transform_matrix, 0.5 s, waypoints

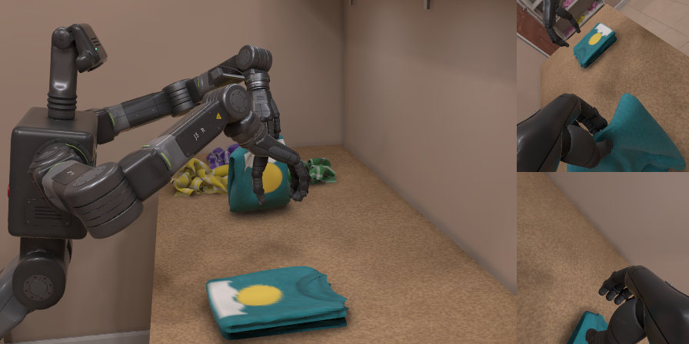R 485 -329 183, 0 1 -100, 98 18 0, 52, tips 15 13 124, 21 80 125, 4 80 125, -13 81 122, -27 83 110. L 520 54 199, 1 14 -99, 4 99 14, 4, tips 15 -39 123, 21 -58 126, 3 -58 125, -13 -53 123, -28 -54 109. Base. Camera 213 -1532 576, 18 95 -27, 98 -20 -4
right matrix: -0.175 0.985 0.000 0.485 0.985 0.175 0.005 -0.329 0.005 0.000 -1.000 0.183; gripper: 0.052; thumb: 0.015 0.013 0.124; index: 0.021 0.080 0.125; middle: 0.004 0.080 0.125; ring: -0.013 0.081 0.122; little: -0.027 0.083 0.110
left matrix: -0.999 0.044 0.011 0.520 0.045 0.989 0.141 0.054 -0.005 0.141 -0.990 0.199; gripper: 0.004; thumb: 0.015 -0.039 0.123; index: 0.021 -0.058 0.126; middle: 0.003 -0.058 0.125; ring: -0.013 -0.053 0.123; little: -0.028 -0.054 0.109
base: 0.000 0.000 0.000

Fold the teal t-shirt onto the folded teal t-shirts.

right matrix: -0.176 0.984 0.002 0.484 0.984 0.176 0.005 -0.329 0.005 0.003 -1.000 0.183; thumb: 0.015 0.014 0.124; index: 0.021 0.081 0.125
left matrix: -0.987 -0.162 -0.008 0.529 -0.163 0.984 0.071 0.095 -0.004 0.072 -0.997 0.256; gripper: 0.000; thumb: 0.017 -0.057 0.116; index: 0.020 -0.045 0.121; middle: 0.004 -0.051 0.122; ring: -0.012 -0.052 0.121
